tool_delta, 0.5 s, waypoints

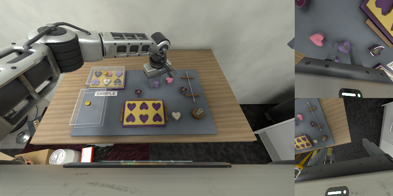R 406 153 249, 0 100 0, 100 0 0, 110. L 43 444 370, 0 100 0, -91 0 -42, 36. Base. Head 0 58. Camera 479, 0 85 53, 100 0 0

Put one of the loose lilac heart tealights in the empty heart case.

L513518473500500515498 B500500500
